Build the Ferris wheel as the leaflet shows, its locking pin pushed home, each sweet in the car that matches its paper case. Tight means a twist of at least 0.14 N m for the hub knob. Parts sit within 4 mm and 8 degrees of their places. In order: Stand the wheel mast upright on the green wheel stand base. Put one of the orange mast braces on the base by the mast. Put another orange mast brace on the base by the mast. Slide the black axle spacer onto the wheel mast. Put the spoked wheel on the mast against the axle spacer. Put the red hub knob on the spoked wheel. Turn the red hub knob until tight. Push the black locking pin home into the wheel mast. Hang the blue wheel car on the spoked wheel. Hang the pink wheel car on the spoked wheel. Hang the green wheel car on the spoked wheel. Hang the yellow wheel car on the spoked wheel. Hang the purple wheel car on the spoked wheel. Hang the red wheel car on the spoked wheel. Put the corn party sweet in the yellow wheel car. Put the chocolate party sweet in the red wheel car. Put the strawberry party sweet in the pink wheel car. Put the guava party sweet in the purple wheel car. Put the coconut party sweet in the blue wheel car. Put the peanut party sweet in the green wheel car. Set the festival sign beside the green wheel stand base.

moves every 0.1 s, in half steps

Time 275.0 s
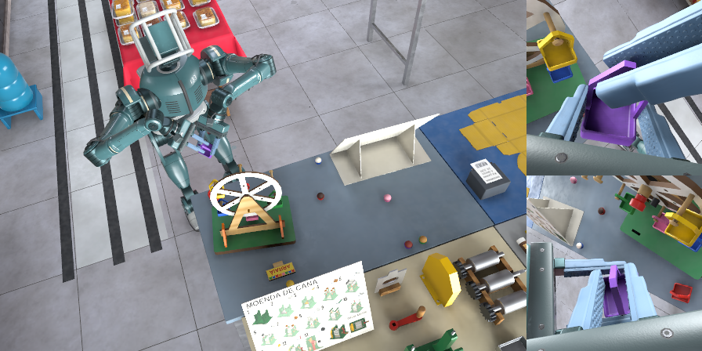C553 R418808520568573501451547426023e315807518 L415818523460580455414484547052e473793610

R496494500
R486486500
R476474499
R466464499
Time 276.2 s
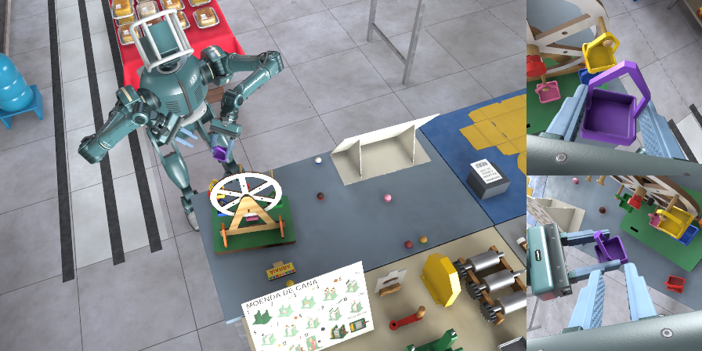C553 R409799520568573501451547426023e310804519 L431824521471572437406491533052e481796619

L626542485468462497500e545520569
L628542483466462497500
L626542477466462497500
L621544473468462497500
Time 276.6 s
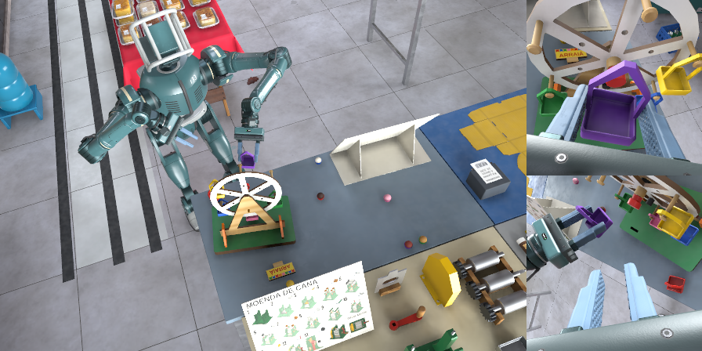C553 R409799520568573501451547426023e310804519 L458833517493555417400498507052e489802632

L609542468472466497500
L591536464476472497500
L567528465482480498500
L543520471490488498500
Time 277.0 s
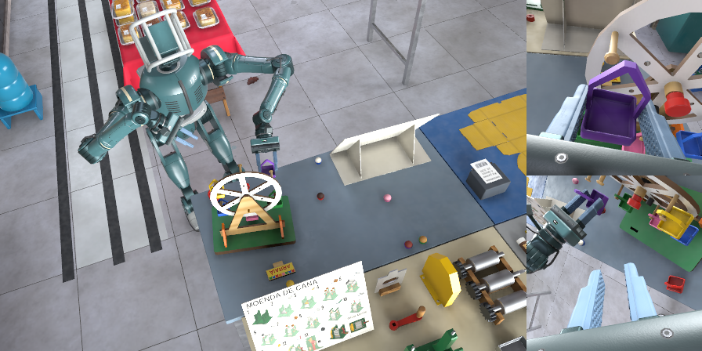C553 R409799520568573501451547426023e310804519 L475840510509542410401500490052e491812632

L522510480494494498500
L508504492
hold
hold
hold
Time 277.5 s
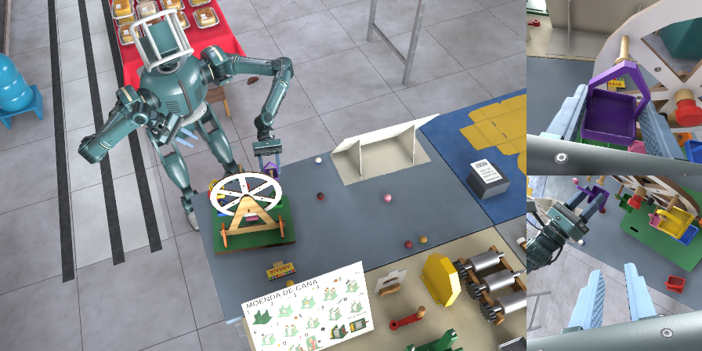C553 R409799520568573501451547426023e310804519 L477841509511540409401500488052e491815631

L502498490500498500500
L504496478e492490482
L505496468
L505496464502498500500
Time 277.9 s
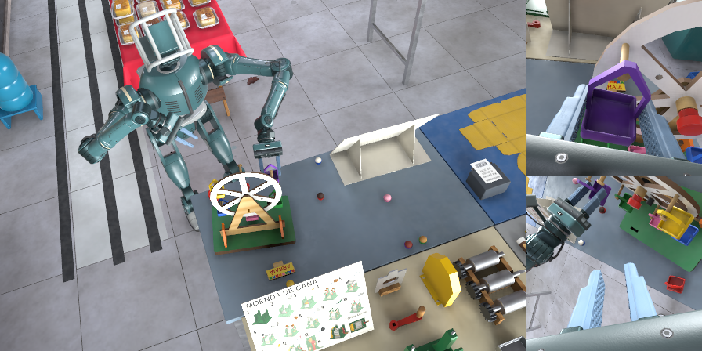C553 R409799520568573501451547426023e310804519 L478840505512540409401500487052e490813627

L503502468
L504506478
L502512488
L500514496
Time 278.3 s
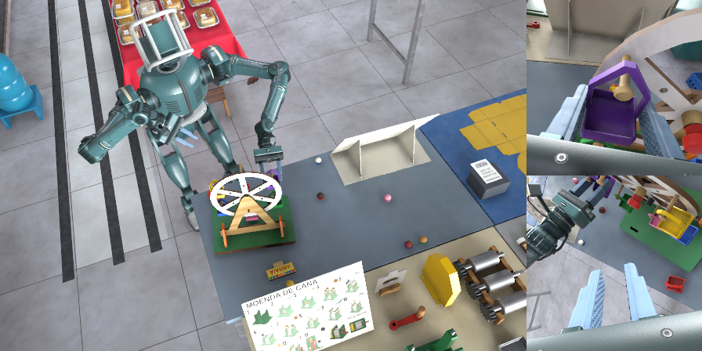C553 R409799520568573501451547426023e310804519 L478841500512541410401500487052e488814622

L500510500
L500508500
L500504500
hold
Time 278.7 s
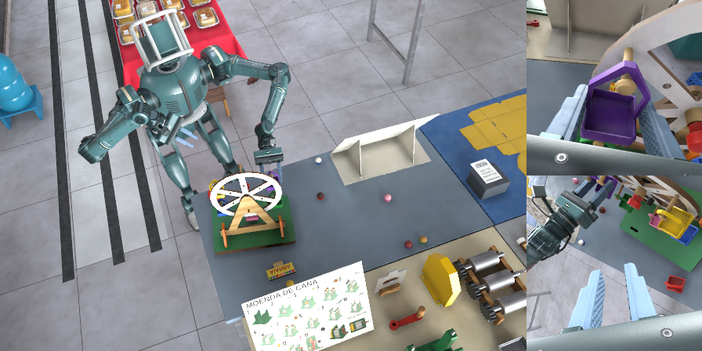C553 R409799520568573501451547426023e310804519 L478843500512541410401500487052e488815622

hold
L500500500500500500516
hold
hold
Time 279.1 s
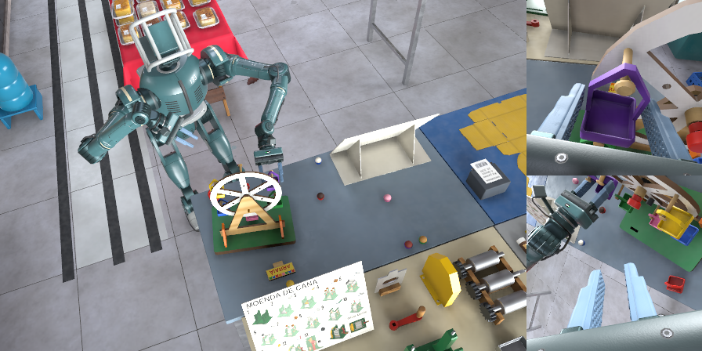C553 R409799520568573501451547426023e310804519 L478843500512541410401500487065e488815622

L500500500
L500496508
L498490522
L495484538
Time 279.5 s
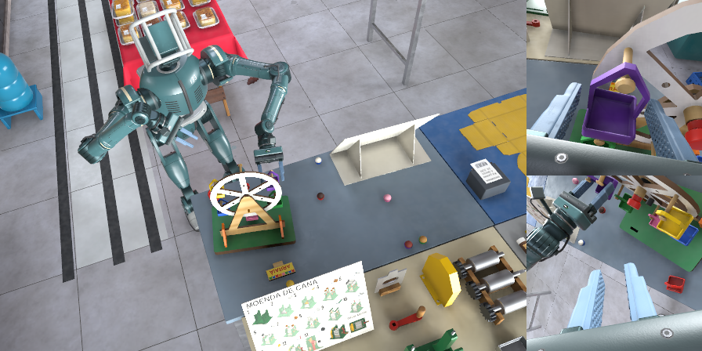C553 R409799520568573501451547426023e310804519 L478842502512541410401500486068e488815624

L487480554
L473492557502498502500e515494538
L449518551506494502500e506498518
Re496494502 L425546544510490504500
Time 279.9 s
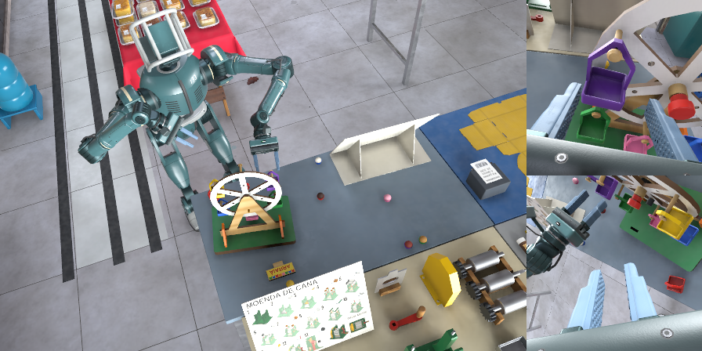C553 R409799520568573501451547426023e310804519 L472841512514543411401500485068e491814631

L407564540514486504500
L399572540514484506500
L395576542514484506500
L397574542514484504500e469528437
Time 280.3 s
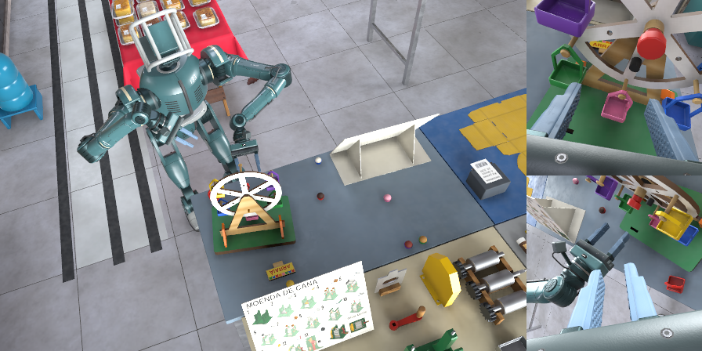C553 R409799520568573501451547426023e310803520 L452856521521551417403498474068e489820623

L397574542516484504500e458524427
L397574542516484504500e450534425
L397574544516484506500e442540425
L397574544514484506500e432542425
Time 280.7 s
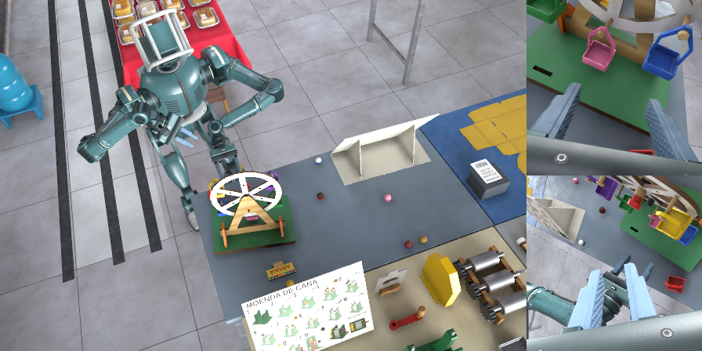C553 R409799520568573501451547426023e310803520 L430871530529561426407498463068e478826608

L397574544514486506500
L403568540514486504500
L417560536512488504500e425522446
L437544527510490504500e437500457
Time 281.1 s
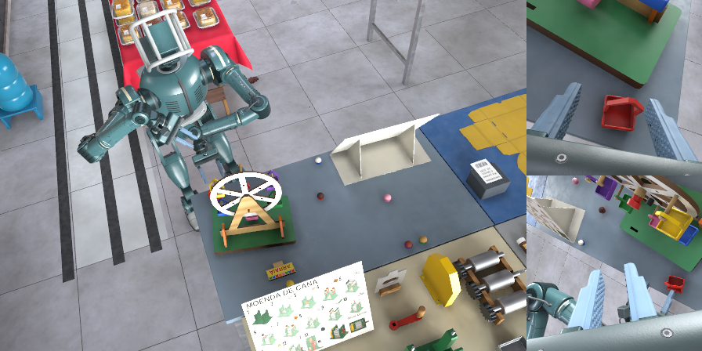C553 R409799520568573501451547426023e310803520 L410885538533568435411499454068e463835595

L458530517506494502500e453486469
L476518511504496502500e470486481
L490506504
hold
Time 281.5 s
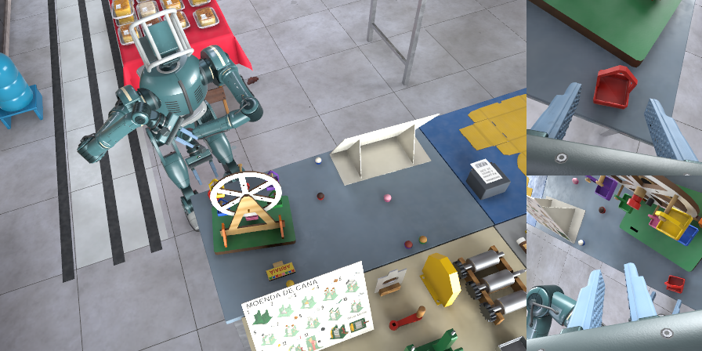C553 R409799520568573501451547426023e310803520 L404889540535570438413500450068e456832590

L500500500
hold
L502506496
L504514492
L508526484502500498500
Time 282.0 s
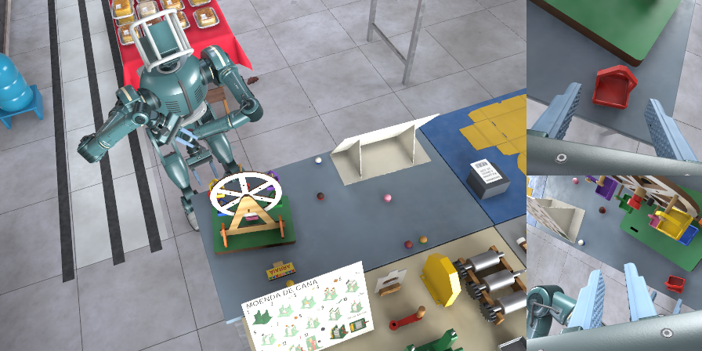C553 R409799520568573501451547426023e310803520 L405891540535570438413499451068e456833590

L511538476
L511542472
L511538474
L512534478
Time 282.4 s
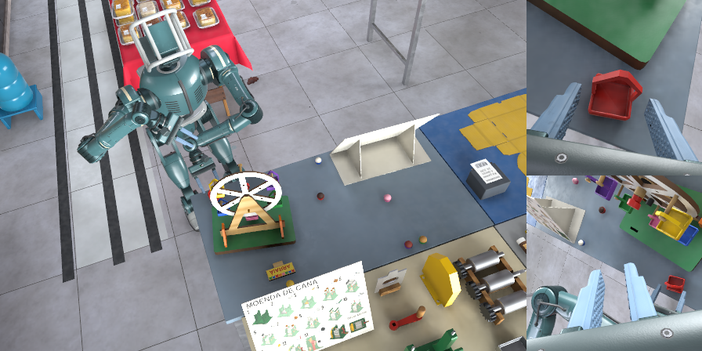C553 R409799520568573501451547426023e310803520 L407898534536571439413501450068e455837590

L510526480
L510522482
L508516486
L506512492
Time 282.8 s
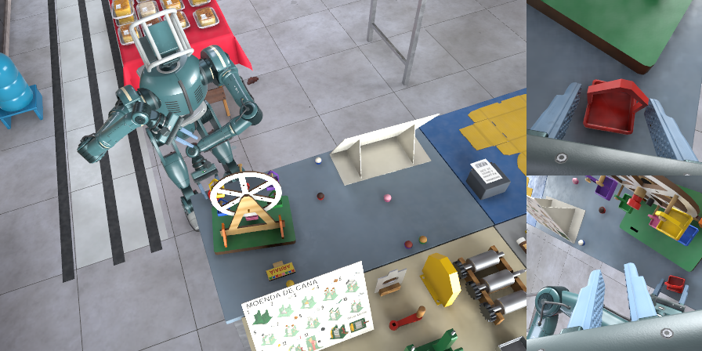C553 R409799520568573501451547426023e310803520 L409903531535571439413501451068e455839591

hold
L502502498500500498500
L500500498500500498496
hold
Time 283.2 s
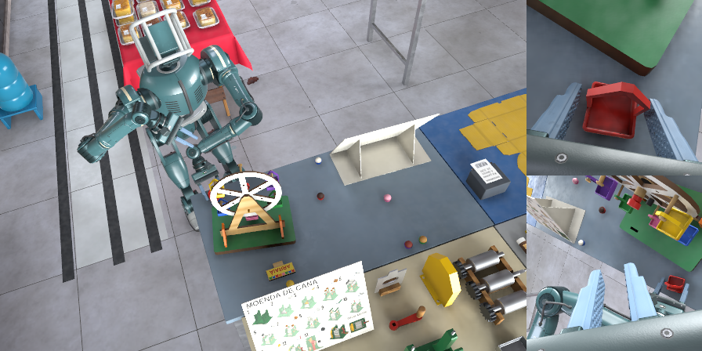C553 R409799520568573501451547426023e310803520 L409904530536570439413501451064e454839591

L500500500500500500496
hold
L500500500500500500496
hold
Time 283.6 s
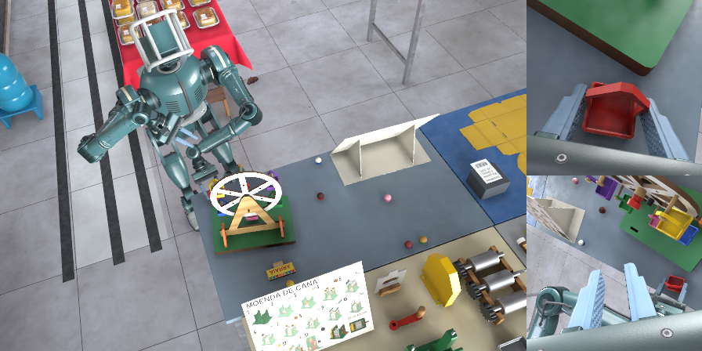C553 R409799520568573501451547426023e310803520 L409904530536570439413501451056e454839591

L500500500500500500496
hold
L500500500500500500496
hold
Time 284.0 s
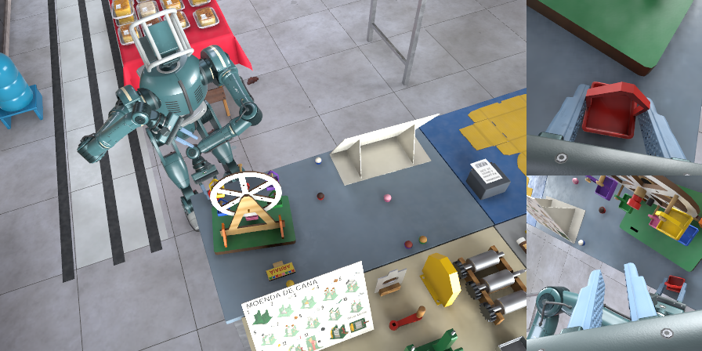C553 R409799520568573501451547426023e310803520 L409904530536570439413501451052e454839591

L500500502500500500496
hold
L500500500
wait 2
L500484500
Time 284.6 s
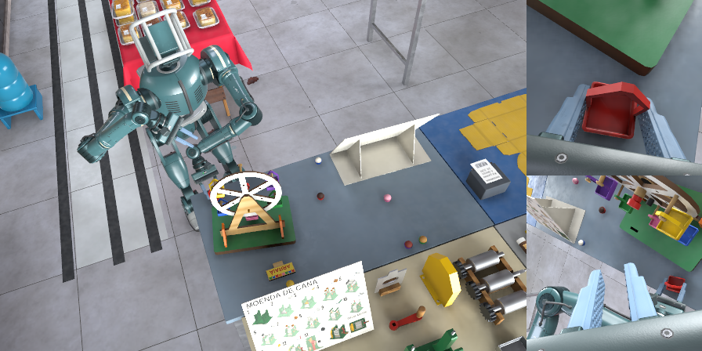C553 R409799520568573501451547426023e310803520 L409904530536570439413501451052e454839591

L500466500
L506444496500502502500e514462500
L514430490500504502500e526450505
L532412479498508500500e540440515
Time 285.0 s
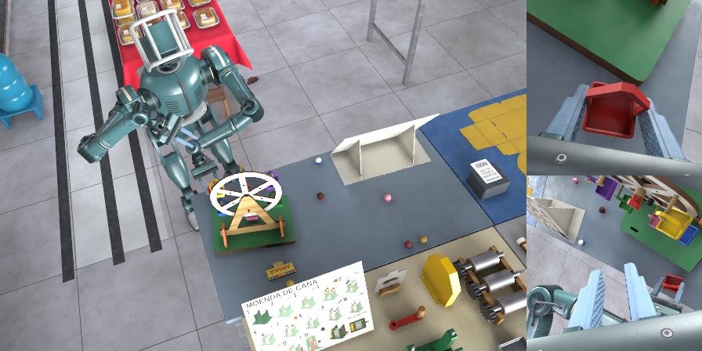C553 R409799520568573501451547426023e310803520 L411894529534571438412501452052e457833591

L547404471498514500500e549436525
L559396465498516500500e559432539
L563392461498518500500e555430543
L565392459498518500500e549438545
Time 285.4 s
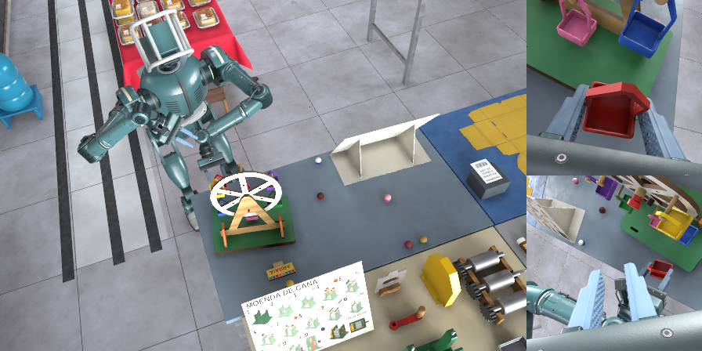C553 R409799520568573501451547426023e310803520 L422873523528570434408500462052e469819598

L565394459498518500500
L565392461498518500500
L565390461498518500500
L563394461498518498500
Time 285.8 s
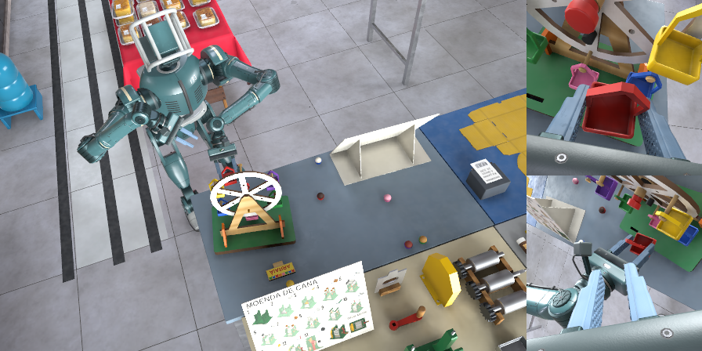C553 R409799520568573501451547426023e310803520 L435850514518569430403499474052e476809607

L563396461498518498500
L557406467498516500500
L547422473498512500500
L532446479498508498500
